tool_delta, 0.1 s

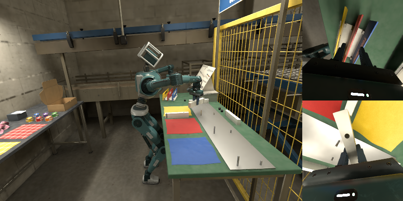R 361 459 1285, -1 100 1, -62 -2 79, 24. L 220 405 1880, -1 100 -1, 98 1 -21, 42. Base. Camera 559, -2 30 95, 100 7 0

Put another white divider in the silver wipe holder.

R503481498500500518476 L500500500
